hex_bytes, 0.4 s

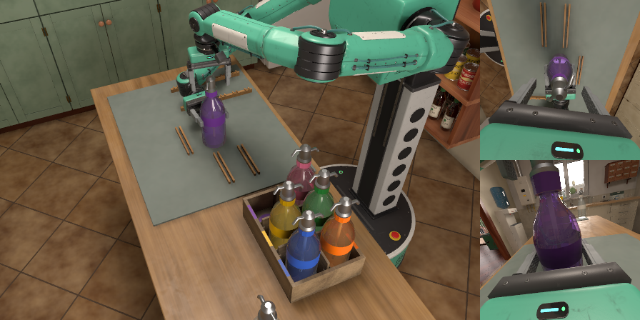R -100 946 1121, 47 0 -88, -88 -1 -47, 79. L -101 812 1123, -1 100 0, -96 -1 -26, 94. Base. Camera 1055, -1 71 70, 100 2 0

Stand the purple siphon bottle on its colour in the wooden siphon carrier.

8008008008008008005E97E47D180380A802800817800800800
